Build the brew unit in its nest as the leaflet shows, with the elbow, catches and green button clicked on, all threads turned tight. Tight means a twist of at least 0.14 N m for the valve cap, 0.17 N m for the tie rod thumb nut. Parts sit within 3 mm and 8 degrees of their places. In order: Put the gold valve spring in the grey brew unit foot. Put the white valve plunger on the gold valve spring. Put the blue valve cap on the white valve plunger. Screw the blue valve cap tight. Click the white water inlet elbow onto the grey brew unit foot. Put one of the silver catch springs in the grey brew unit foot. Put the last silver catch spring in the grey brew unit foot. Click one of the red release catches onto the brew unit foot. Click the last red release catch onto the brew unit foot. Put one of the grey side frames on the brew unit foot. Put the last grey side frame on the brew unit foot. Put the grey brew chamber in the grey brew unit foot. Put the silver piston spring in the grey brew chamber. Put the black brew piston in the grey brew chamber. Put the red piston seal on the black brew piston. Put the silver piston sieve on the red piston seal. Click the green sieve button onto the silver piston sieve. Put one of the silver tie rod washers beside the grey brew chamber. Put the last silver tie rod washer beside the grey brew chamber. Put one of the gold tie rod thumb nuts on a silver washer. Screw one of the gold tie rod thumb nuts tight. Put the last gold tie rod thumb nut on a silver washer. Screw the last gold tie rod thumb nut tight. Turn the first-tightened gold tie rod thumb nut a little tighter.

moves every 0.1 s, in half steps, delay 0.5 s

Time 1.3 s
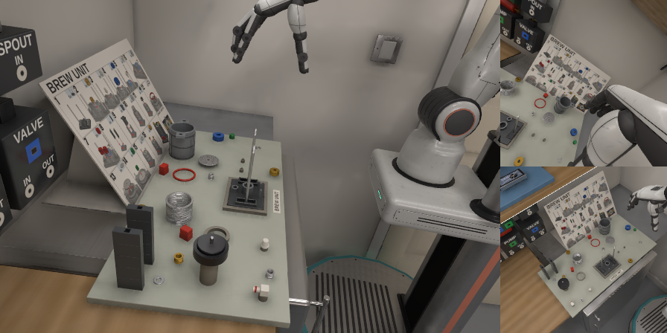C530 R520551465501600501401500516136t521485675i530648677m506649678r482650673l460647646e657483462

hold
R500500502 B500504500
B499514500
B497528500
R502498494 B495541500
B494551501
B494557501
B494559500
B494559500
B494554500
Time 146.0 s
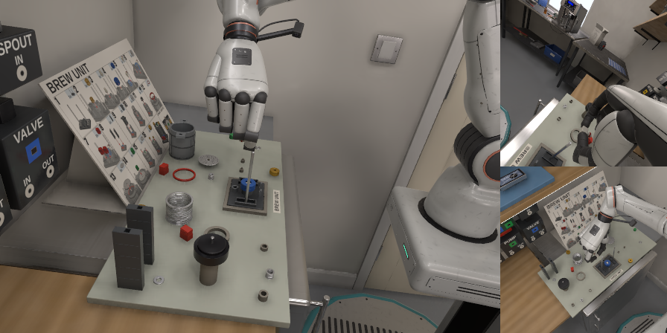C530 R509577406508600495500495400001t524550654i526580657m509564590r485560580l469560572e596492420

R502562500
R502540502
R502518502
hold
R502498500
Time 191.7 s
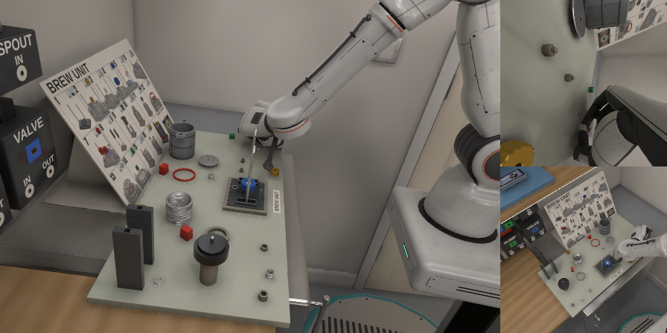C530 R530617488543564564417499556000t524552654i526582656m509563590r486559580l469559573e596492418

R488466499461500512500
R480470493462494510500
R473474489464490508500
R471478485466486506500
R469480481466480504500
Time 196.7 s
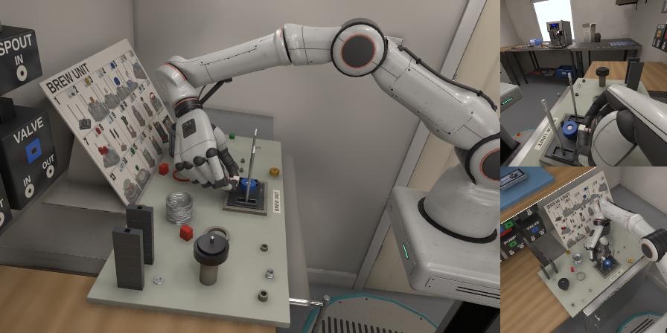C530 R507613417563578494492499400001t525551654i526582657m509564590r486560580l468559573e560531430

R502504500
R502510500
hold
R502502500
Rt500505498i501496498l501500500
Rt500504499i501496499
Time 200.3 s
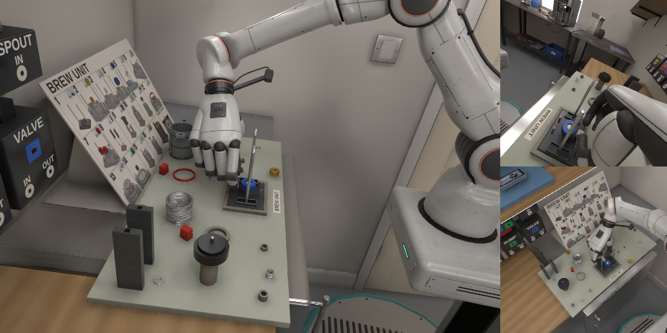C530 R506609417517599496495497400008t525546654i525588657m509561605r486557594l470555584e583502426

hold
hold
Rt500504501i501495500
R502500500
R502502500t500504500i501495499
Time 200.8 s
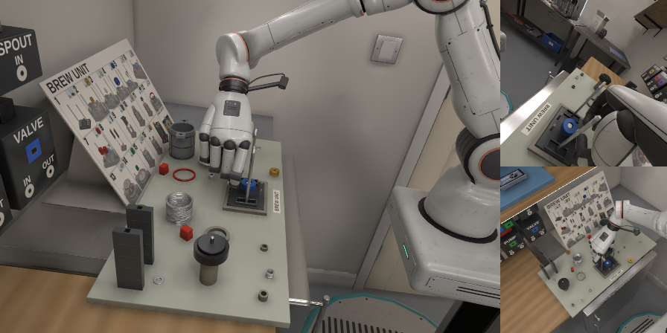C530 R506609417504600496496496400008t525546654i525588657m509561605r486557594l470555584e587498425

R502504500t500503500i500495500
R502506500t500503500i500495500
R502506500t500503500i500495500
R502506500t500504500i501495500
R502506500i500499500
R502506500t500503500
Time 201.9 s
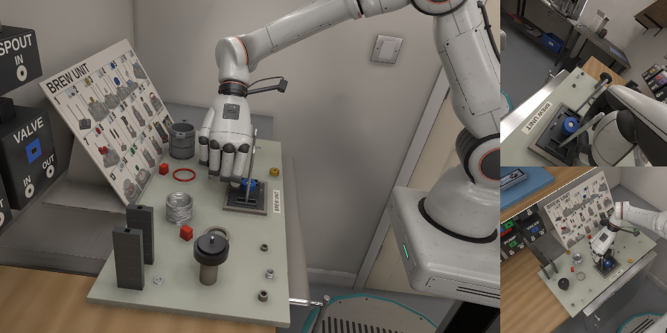C530 R506611417504600496496496400000t525556654i526579658m509561605r486557594l470555584e586499426

hold
R504510500t500498501i500498499
R504512500t500501499i501495497m500500498r500500499l500501499
R502514500m500500497r500501498l500501498
R502514500m500500497r500501497
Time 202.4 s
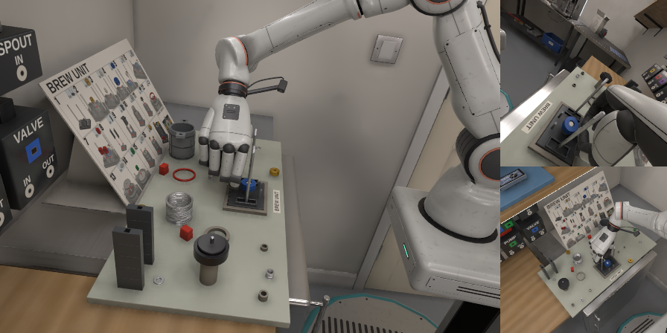C530 R506611417504600496496496400000t525557653i526581658m509562606r486557594l470555584e586499426

Ri500495498m500500497l500500498
hold
hold
R504514502m500500499r500500498l501500499
R504516502
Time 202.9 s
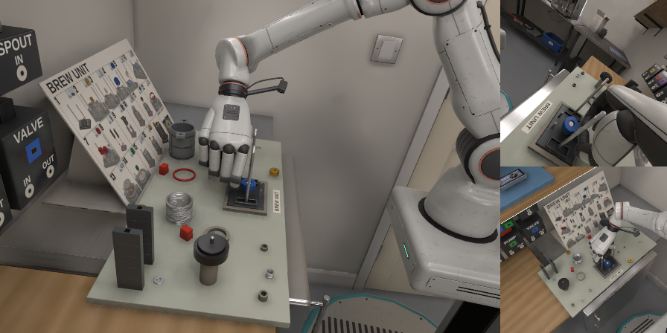C530 R506611417504600496496496400000t525557652i526580657m509562603r486557592l470556583e586499426

R504518502
R504518502
hold
hold
R504518502500494500500
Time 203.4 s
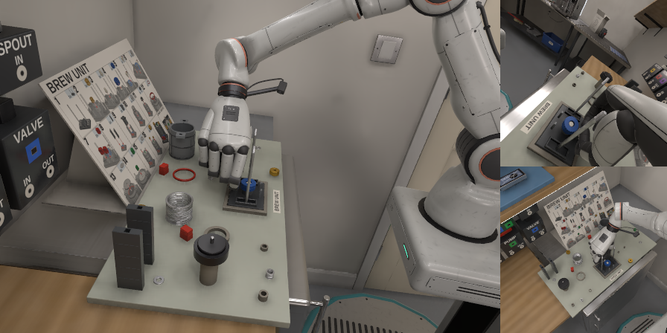C530 R506612417504600496496496400000t525560650i526578656m509562601r486558590l470556581e586499426

R504518502500490500500
R504518502500490500500
R504518502500490500500
hold
hold
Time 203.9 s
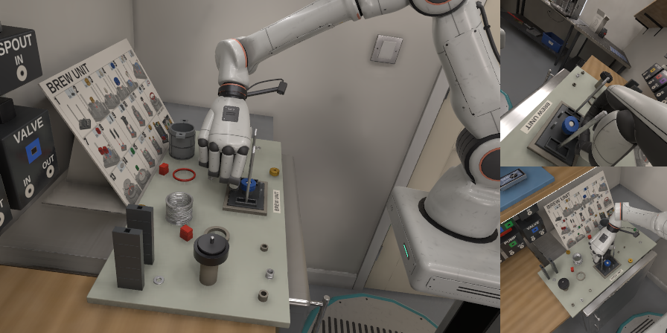C530 R506612417504600496498496400000t525560650i526578655m509562601r486558589l470556581e585499426

R504520502500496498500
R504524502
R504526502500496500500
hold
R504526502
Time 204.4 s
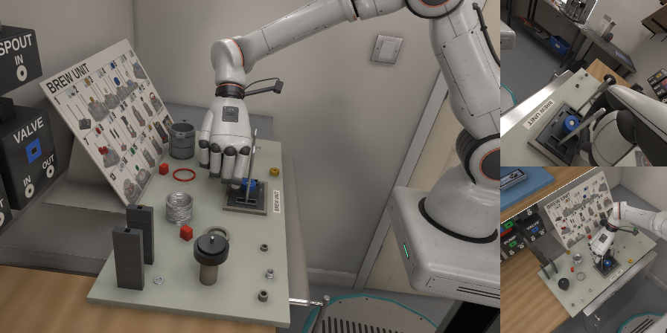C530 R506612417504600496504496400000t525560650i526578655m509562601r486558589l470556581e584500426

hold
hold
R506528502500498498500
R506530502500496498500
R504534502
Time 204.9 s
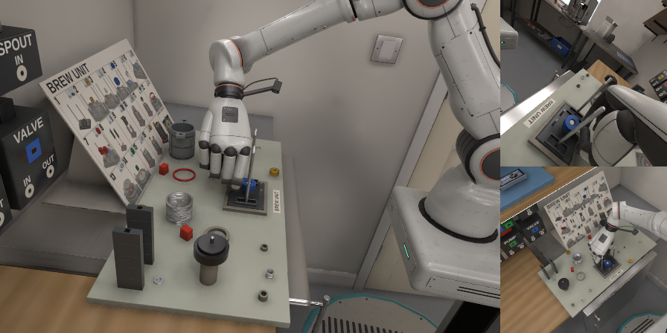C530 R506612417504600496506496400000t525560649i526578655m509562601r486558589l470556581e583501426

R504534504
hold
hold
R504522502t499497504i500498500m500500501r500500501l500500501
R504510502t499491506i499503501m500500503r500500503l500500502
R504498502t499485506i499509501l500500503
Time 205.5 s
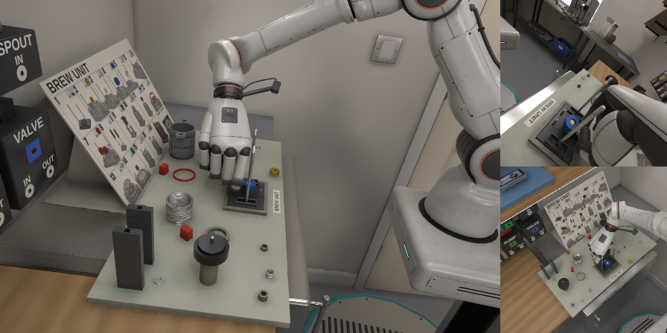C530 R506613417504600496507496400000t525560648i526579655m509562601r486558589l470556581e583501426

R504488504500500500500t499483506i498511501m500500503r500500503
R498482508500512500500t499483506i499508501m500500503r500500502l501500502
R493482512500528498500t500489503
R483488523500550496500t500497500
R474494531500570496500t500502499
R470496536500580496500
R470498538500584496500
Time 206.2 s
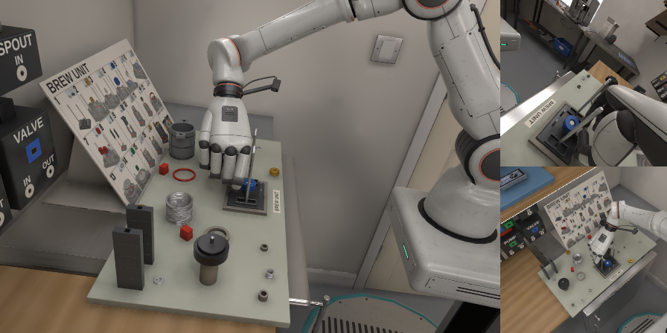C530 R506611417505600497506497400007t524547654i525588656m509562604r486557593l470556584e584500425

R470498540500586496500
R472498537500582498500
R474500531500572500500
R479504525500558500500
R487512517500540500500
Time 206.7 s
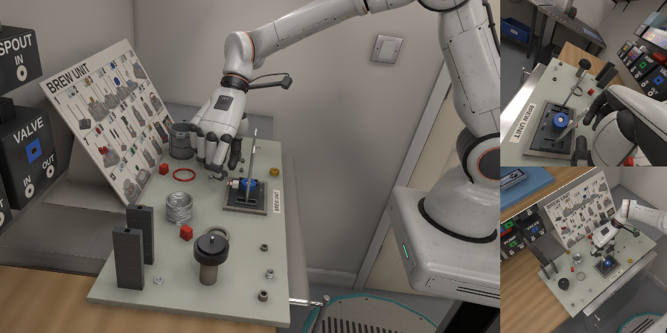C530 R499609424508599493450498414012t524543655i525590657m509562606r486557594l470556585e592495427

R494516510502524502500
R498510504502510502500
R502500500502502502500
R502498500
hold
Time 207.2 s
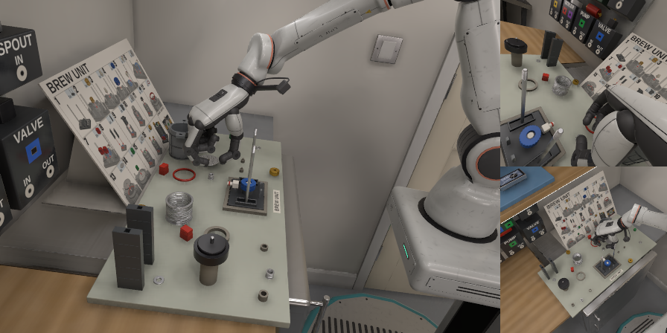C530 R492610433506599487407500462011t524543655i525590657m509562606r486557594l470556585e598492425

hold
hold
hold
R502512498
R500526498
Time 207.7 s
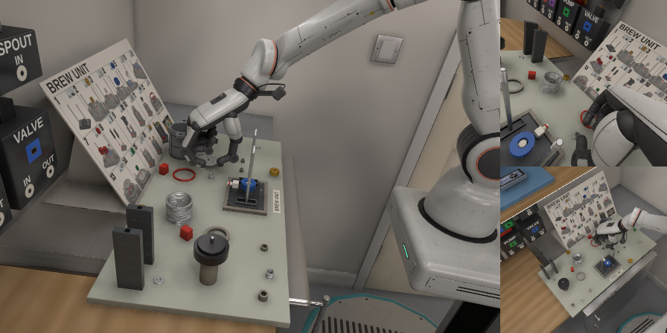C530 R491612433504599487405500469011t524543655i525590657m509562606r486557594l470556585e599491425

R500530498
R502524500
R504512500
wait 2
Rt500502500i500497500
Rt500504500i500495500
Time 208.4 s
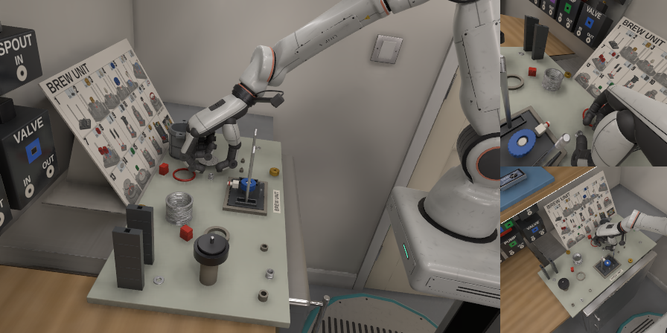C530 R491617433504599487405500469011t524543655i525590657m509562606r486557594l470556585e596493426

Rt500504500
Rt500504500i501495500
Ri501495500
Rt500503500i501495500
Rt500503500i500495500
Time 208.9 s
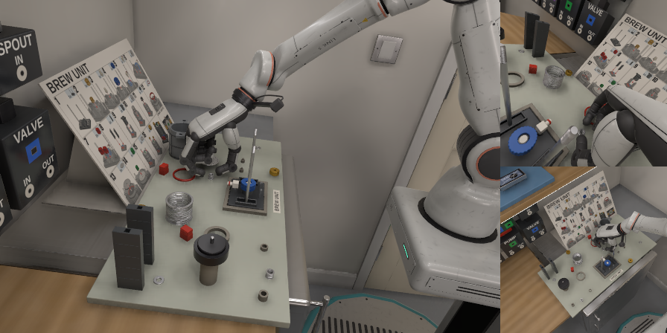C530 R491618433504599487405500469009t524545655i525588657m509562606r486557594l470556585e595493426

Rt500503500i500495500
Rt500504500i500495500
Rt500500499i500499499
Rt501503498i501497498m500500498r500500498l500500498
Rt501505497i501495496m500499495r500500496l500500496
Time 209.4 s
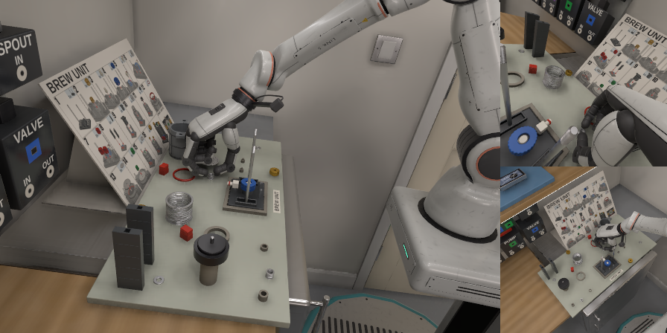C530 R491618433504599487405500469000t524550655i526581657m509562606r486557594l470556585e595493426

R502496500t501506497r500500496l501500496
R502478500500504500500t500507497i501494497m500500495r500500496l501501496
R502458500500512500500m500500495r500500496l501501496
R502448500500524500500r500500496
R502448500500536500500t501507497m500500496r500501496l500501497
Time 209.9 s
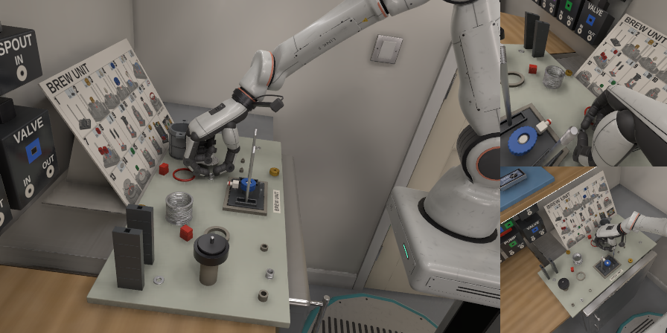C530 R491618433504599487405500469000t525550655i526579657m509561604r486557592l470556583e595493426

R504446500500540500500m500500496r499501496l500501497
R506450498502538500500
R508458498502534500500m500500496r499501496l500501497
R510464496502530500500
R510468496502528500500m500501497r500502498l500501498
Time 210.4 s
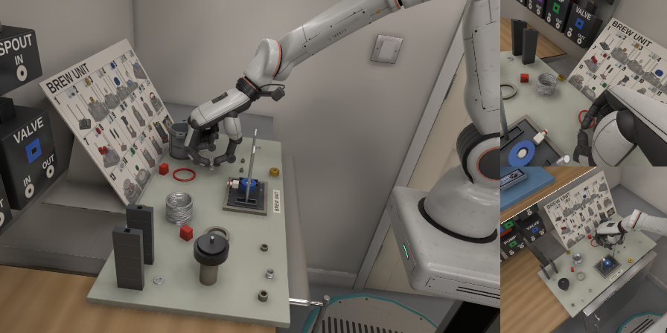C530 R491608433502599486401500487000t524550655i526579657m509561596r486557585l470557577e603489422

R512468493500528500500
R512468493500528498500m500502498r500502499
R514468491500528498500
R517468487502528500500
R523466485502528500500
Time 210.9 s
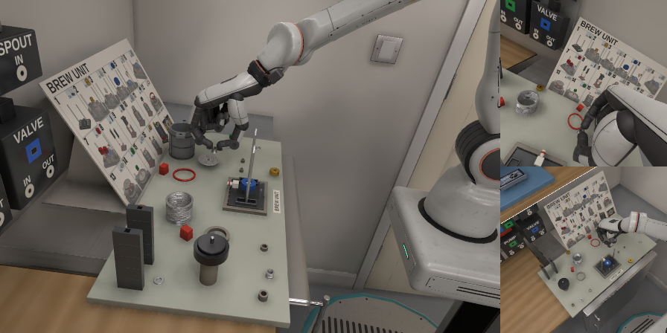C530 R493597432497599487402500519000t524550655i526579657m510561591r486559580l469559573e615484415

R525466487500530498500
R525468487500530498500
R523468487502530498500
R535456478502540496500
R552440467500554496500
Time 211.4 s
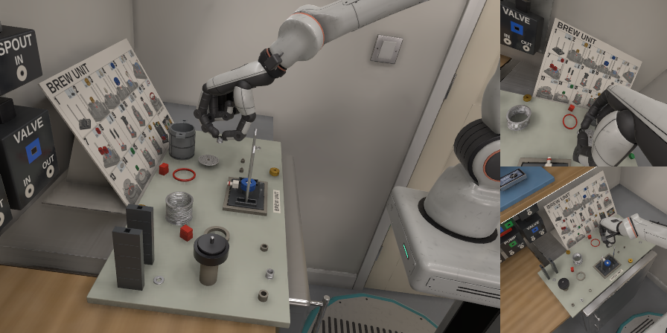C530 R496588430493599488411499546000t524550655i526579657m510563589r486561580l469559572e625482411

R560428463502564498500
R562428461502566498500
R560438461500564496500
R558476463500562496500
R552530465500556494500
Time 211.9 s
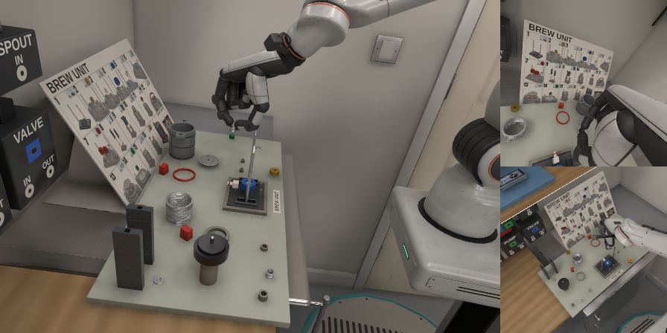C530 R505577424489599492434499575000t524550655i526579657m510563589r486561580l469559572e636481410

R535582476498538494500
R514610491
R506620500
R504618502
R504602502
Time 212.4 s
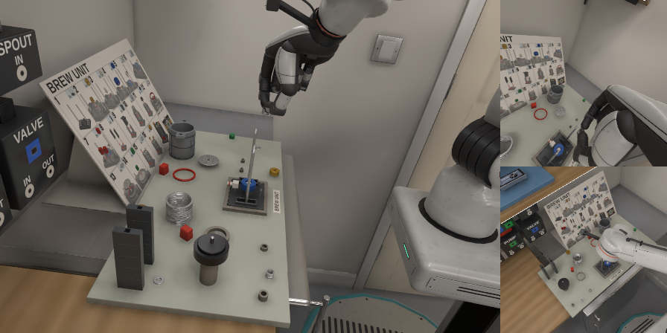C530 R521567415484599500488498599000t524550655i526579657m510563589r486561580l469559572e637481409

R504584502
R502562502
R502540500
R504520500
R502506502500500500500t501506498i501495498m500501500
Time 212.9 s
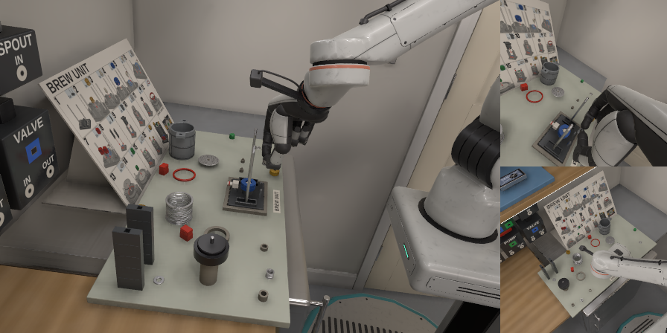C530 R522597413486599501494499600000t524550655i526579657m510563589r486561580l469559572e624482405

R502500502t501505498
Rt501503499i501497499m500500501
Rm500499503r500500502l501499502
Rt500503498i500497498m500499504r500499503l501499503
Rm500499504r500499503
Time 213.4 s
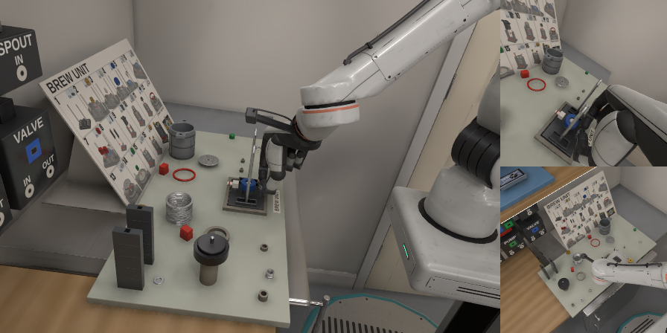C530 R522607413486599501494499600000t524550655i526579657m510564589r486561580l469559572e618483404

hold
hold
R500500502
R498504500
R498504500m500500501r500500501l501499501
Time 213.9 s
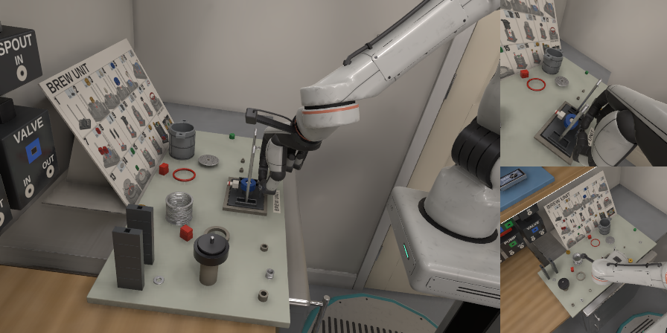C530 R522607413487599501494499600000t525550655i526579657m510563593r486560583l469558575e618483404

R500502502
R502502504
hold
R502502502
R502502502
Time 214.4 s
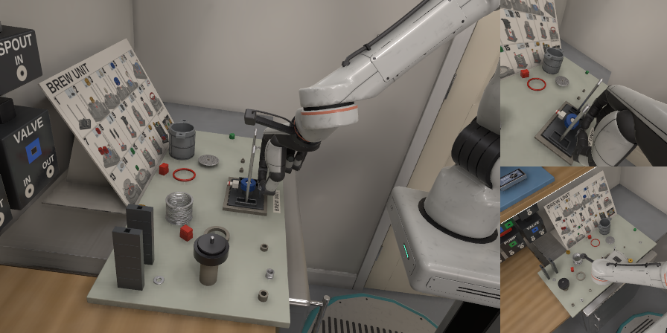C530 R522608413487599501494499600000t524551655i526579657m510562594r486559583l469558576e617484403

R502502502
R502502502
R502502502
R502504500
hold
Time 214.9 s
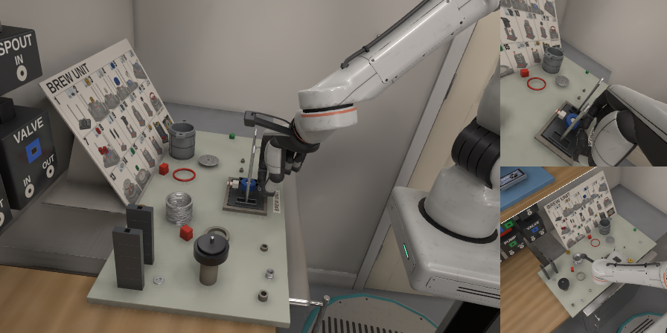C530 R522609414487599501494499600000t524551654i526579657m510562594r486559584l470557576e617484403

hold
hold
hold
hold
hold
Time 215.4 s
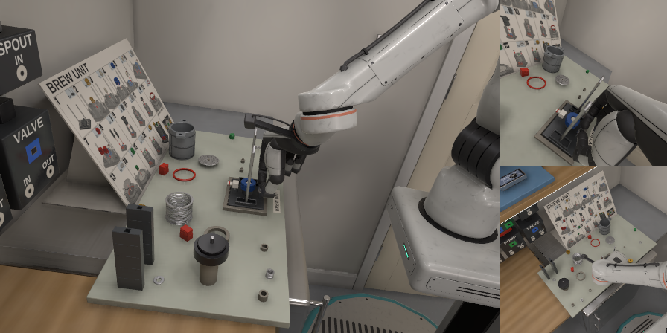C530 R522610414487599501494499600000t524551654i526579657m510562594r486559584l470557576e616484403

Rt500501499i500498499
Rt501500500i500499500
R500498502t500499500i500501500
Rt500498500i500502500
Rt499496500i499506500m500500502r500499501l500500501
Rt500492500i499510499m500498505r500498504l500499502
Rt500494500m499499508r500497505l500499502
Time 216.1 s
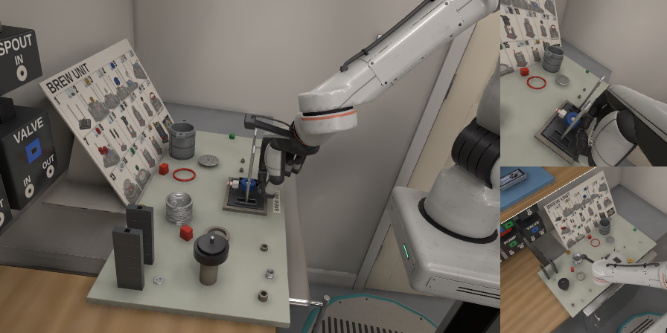C530 R522610414487599501494499600000t525550654i526579657m510562594r486559584l470557576e616484403

Rt500497500m499500507r500498505l500500502
Rm500500503r500500503l500500502
Rm500501503r500500503l500500502
Rr500500503l500500502
R502498502l501500502
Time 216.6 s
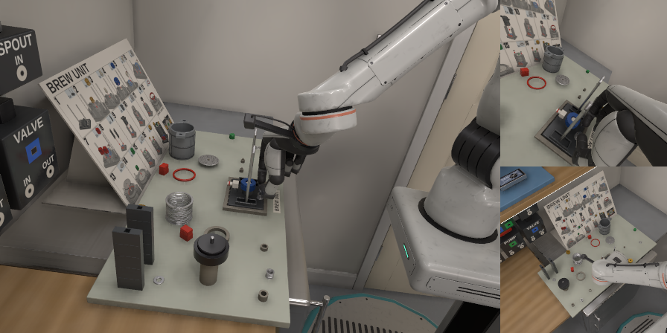C530 R522610414487599501494499600010t524543654i525589656m509561600r486557588l469556578e616484403

R502496502r499501502l501500502
Rl500500502
R502492492l500500502
R503484476
R506484450500498500500l501499501
R506490416500496500500l501499501
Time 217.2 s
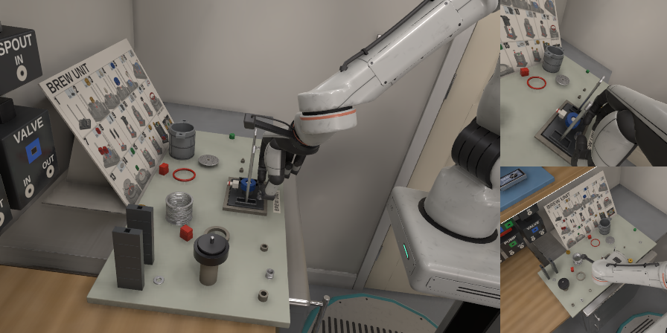C530 R522610414487599501494499600012t524543654i525590656m509562605r486556593l469556582e616484403

R507498392500496500500
R508504381500496498500
R510506377498494498500
R510506379
R509506391496496500500
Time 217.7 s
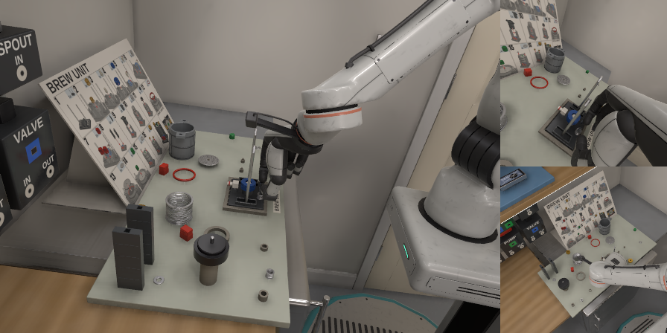C530 R522607405486599501494499600012t524543654i525590656m509562605r486557594l470556584e617484401

R507508408496496500500
R505512432498496498500
R502516460
R501514482496498500500
R502506496
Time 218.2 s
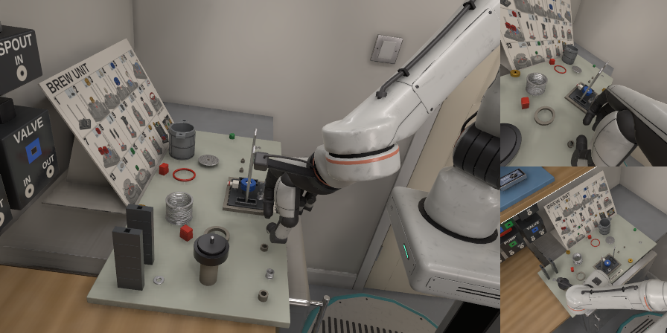C530 R524608373486599501490498599012t524543654i525590656m509562605r486557594l470555584e610488389

hold
hold
hold
hold
hold
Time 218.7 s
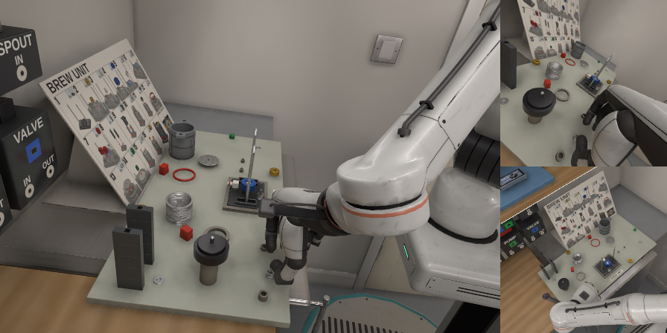C530 R525611359486599500488498599012t524543654i525590656m509562605r486557594l470555584e607490383

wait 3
R502512502
R502526502
R502530502
R500522502
R500510502
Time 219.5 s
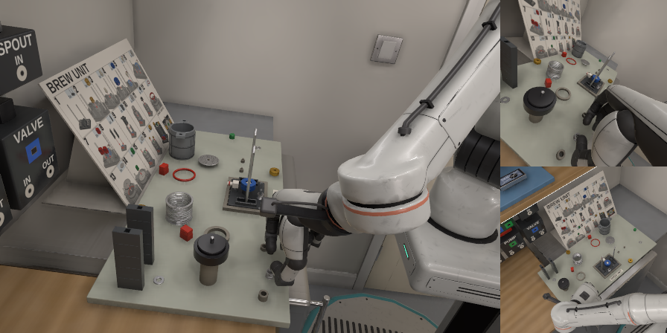C530 R525611359486599499488499599012t524543654i525590656m509562605r486557594l470555584e608490383

hold
hold
R502498502t500503500i500498500
Rt500505500i500496500
Ri500495500
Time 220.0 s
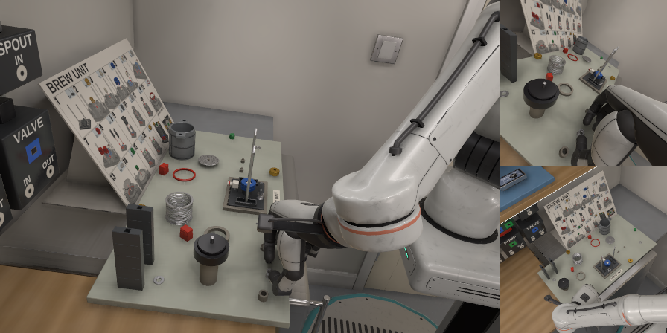C530 R525618359486599499488499599012t524543654i525590656m509562605r486557594l470555584e605492381

Rt500503500i500495500
Rt500502500i500495500
Rt500502500i501495500
Rt500503500i501495500
Rt500503500i501495500
Rt500504500i500495500
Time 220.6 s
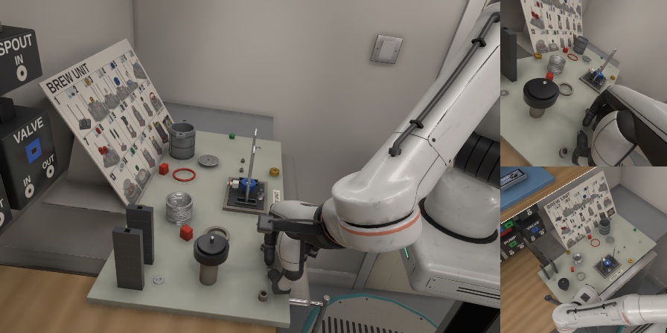C530 R525618359486599499487499599005t524548654i525586656m509562605r486557594l470555584e605492381

Rt500504500i500495500
Rt500501499i500498499r500500499
Rt501503497i501496497m500500497r500500496l500501497
R500498502t501505496i501494495m500500495l501500496
R500480502i501495497r500500496l501501496
